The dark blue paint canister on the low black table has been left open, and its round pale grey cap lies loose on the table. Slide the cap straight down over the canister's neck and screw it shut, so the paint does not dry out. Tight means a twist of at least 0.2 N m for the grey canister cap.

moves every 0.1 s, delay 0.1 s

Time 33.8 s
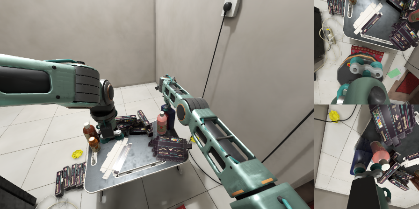C536 R517631416500600501443501418000e532576337 L462591321500600500595500530040e431501259

R496507502497533503500e507507502
R498507501498524503500e504508502
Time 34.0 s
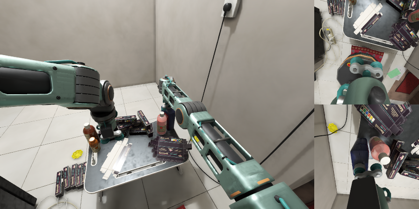C536 R516631418500600501423501437000e532576337 L462591321500600500595501530040e431501258

R499507501498516503500e505507503
R499506500498508503500
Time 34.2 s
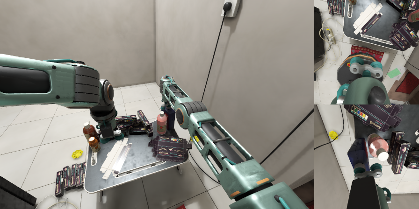C536 R516632418500600501414501449000e533578337 L462592321500600500595500530040e431502258

R500506499
hold
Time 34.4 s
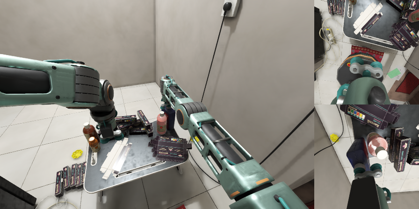C536 R515631418500600501412501453000e533578337 L462591321500600499595501530040e431501258

hold
R500503499498500502530
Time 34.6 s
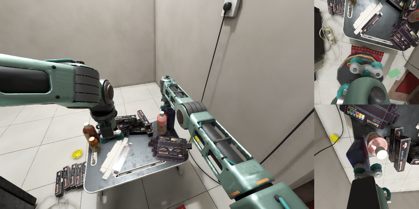C536 R516631418500600501412501453000e533578337 L462591321500600500595500530040e431501258

R500501499
R500498499499501502500
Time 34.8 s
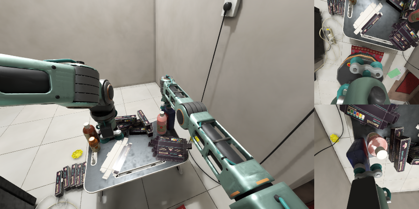C536 R516631418501600500412501453000e533578337 L462591321500600499595501530040e431501258

R500496499500500501500e499496501
R500494499500497500500e499495500
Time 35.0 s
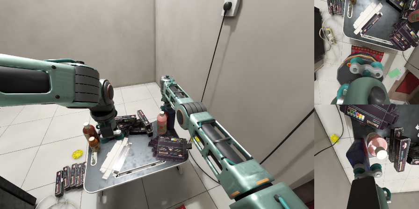C536 R516631418500600500411500454040e533577337 L462591321500600499595501530040e431501258

R501494498500493500500e499492501
R503495497500483501500e501482499
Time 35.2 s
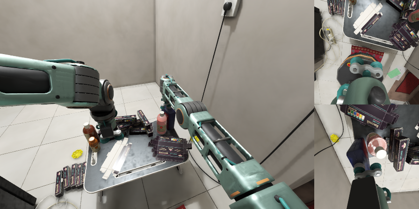C536 R516630418501600500413501451040e532576337 L462591321500600499595501530040e431502258

R504497496500472500500e505471499
R506498495500460500500
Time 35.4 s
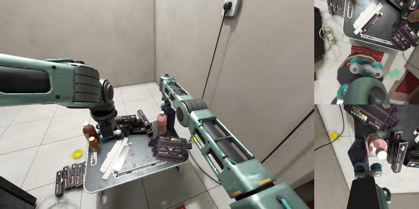C536 R516629417500600500422500437040e533569337 L462591321500600499595501530040e431501258

R508499494500451500500
R510499495500447500500
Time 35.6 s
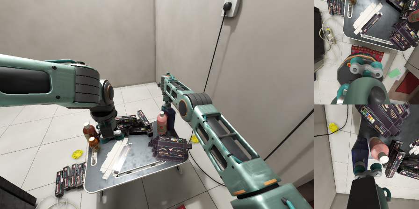C536 R518629416500600500447500415040e536562336 L462592321500600499595501530040e431501258

R511499498500446500500
R511500500499446500500
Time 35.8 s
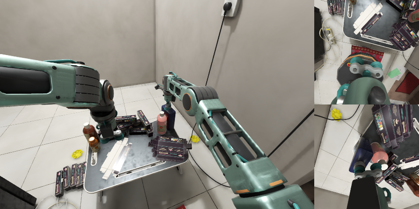C536 R520629415500600500486500401040e538559336 L462592321500600499595501530040e431501258

R511500502499447500500
R510500504500447500500
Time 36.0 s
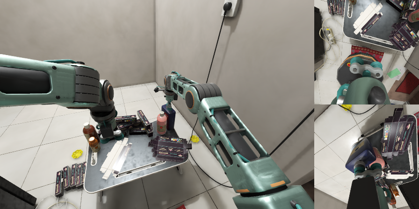C536 R522629415500600500527500404040e540559336 L462592321500600499595501530040e431501258

R509500506500447500500
R508500508500447500500
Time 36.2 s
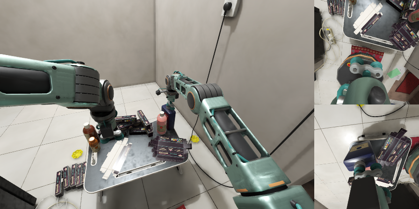C536 R524629416500600500563500422040e541561337 L462592321500600499595501530040e431501258

R506500509500448500500e513534507
R504500508500456500500e511537506
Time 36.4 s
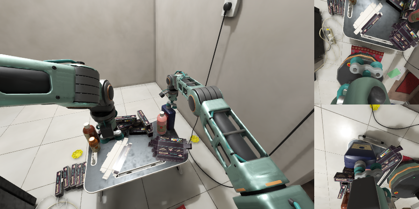C536 R526629418500600500588500453040e544568339 L462592321500600499595501530040e431501258

R503501506500464500500e505529504
R501500504500474500500e500518502
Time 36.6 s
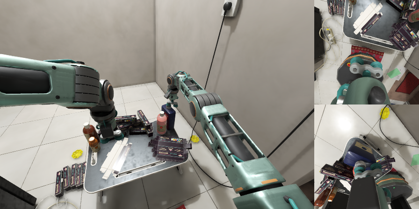C536 R527629419500600500599500483040e545574339 L462592321500600499595501530040e431502258

R500500503499484500500e496513500
R499500502500492500500
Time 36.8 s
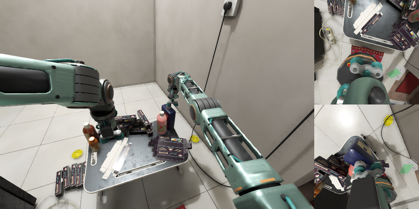C536 R527628420500600500600500500040e545577339 L462591321500600499595501530040e431501258

hold
R500500500
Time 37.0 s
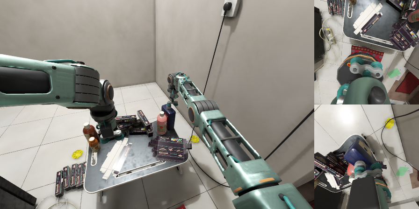C536 R527629421500600500600500505040e545577339 L462592321500600499595501530040e431502258

hold
hold
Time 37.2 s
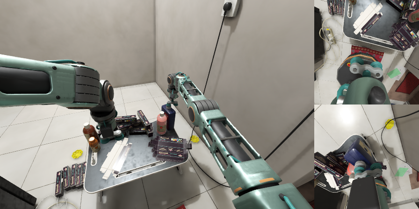C536 R527629421500600500600500505040e545577339 L462592321500600499595501530040e431502258

R500503500500500500460
R501506500
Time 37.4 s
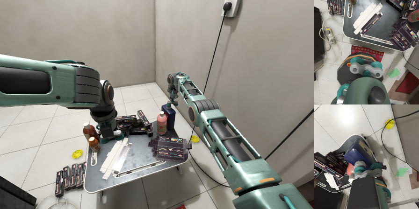C536 R527629421500600500600500505040e545577339 L462592321500600499595501530040e431501258

R501506500
R500505500
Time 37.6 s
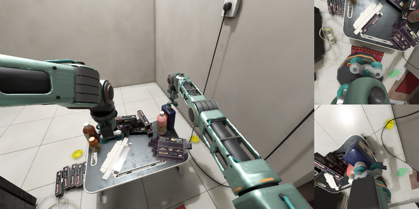C536 R527630421500600500600500505040e545578339 L462592321500600499595501530040e431501258

R500503500500500499500
R500504500500501498500
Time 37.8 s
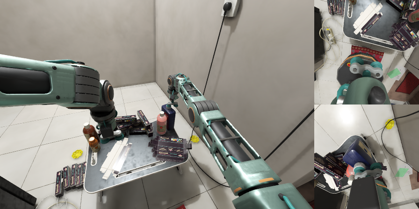C536 R527631421499600500600501505000e545578340 L462592321500600500595501530040e431502258

R500505500500504497500
R500506499500508497500
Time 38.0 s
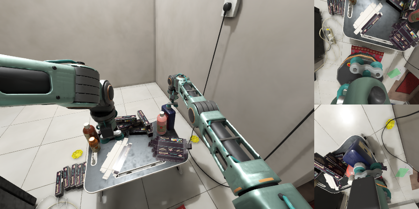C536 R527631421499600500600501504000e545579340 L462592321500600500595500530040e431502258

R500507497500515496500
R500507495499522496500
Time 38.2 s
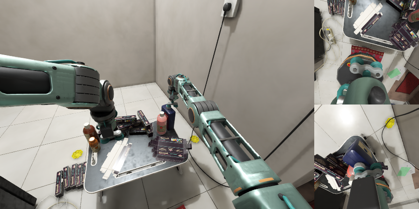C536 R527631421499600500600501496000e545575340 L462592321500600500595500530040e431502259

R499508494499530497500
R498508493499536497500
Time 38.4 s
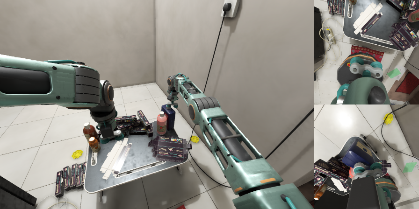C536 R527631420499600500598501478000e544570339 L462592321500600500595500530040e431502259

R497509492498539496500
R497509493498540497500
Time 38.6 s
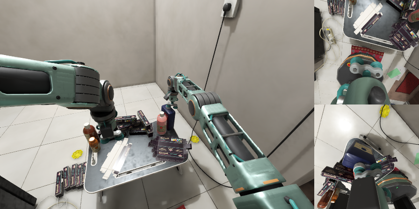C536 R526631419499600500588501452000e542565339 L462592321500600500595500530040e431502259

R496510493497540497500
R495510494497540497500
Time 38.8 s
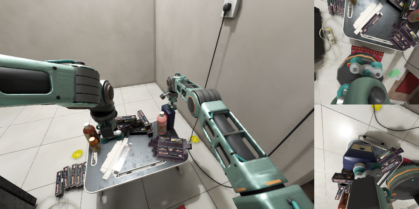C536 R525632417499600501570501429000e541563338 L462592321500600500595500530040e431502259

R495511495497539498500
R495511495496539499500
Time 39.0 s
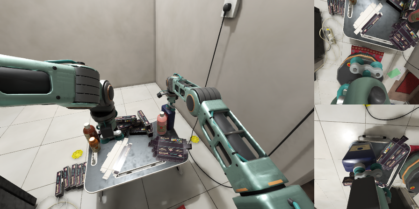C536 R523632416500600501546501411000e539562338 L462592321500600500595500530040e431502259

R494512496496539499500
R494512497495540499500
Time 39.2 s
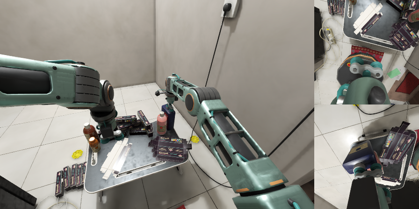C536 R522632416499600501519501402000e538563337 L462592321500600500595500530040e431502259

R494513498495539500500
R495513499496539501500
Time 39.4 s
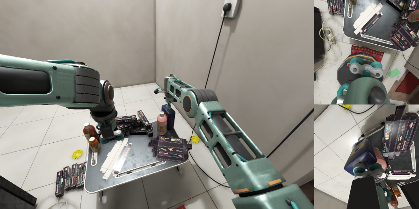C536 R520632416500600500490500400000e536567338 L462592321500600500595500530040e431502259

R495513500496536501500
R496513500496532502500
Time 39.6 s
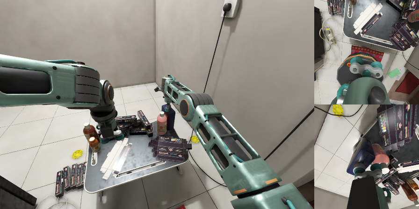C536 R518632416500600501463501407000e533573337 L462592321500600500595500530040e431502259

R497513500496529502500e500524502
R498513500496525502500e504515501
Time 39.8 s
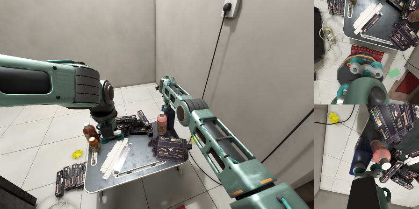C536 R517632417500600501443501418000e532577337 L462592321500600500595500530040e431502259

R499513500496523503500e506511503
R499514500496521503500e506507502
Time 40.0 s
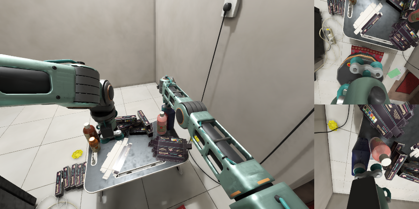C536 R516632418500600501430501429000e533578337 L462591321500600500595500530040e431501259

R499514500497519504500
R499514500497517504500
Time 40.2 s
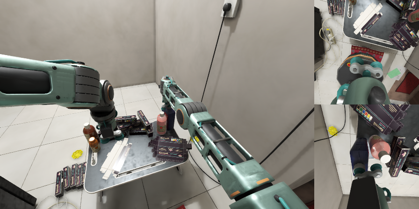C536 R516633418500600501420501439000e533579338 L462592321500600500595500530040e431502259

R500514500497514504500
R500514499497511503500
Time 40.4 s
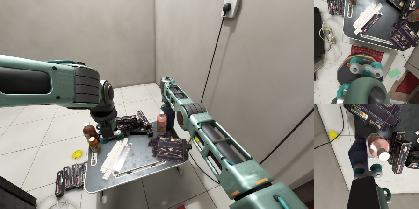C536 R516633419500600501414500449000e533581338 L462592321500600500595500530040e431502259

R500514498497507503500
hold
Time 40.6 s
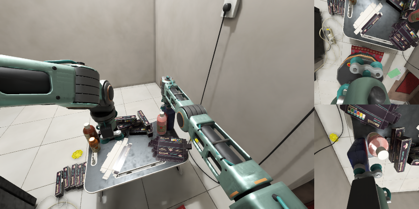C536 R516633419500600501411501454000e534582338 L462592321500600500595500530040e431502259

hold
R500507499498501502530
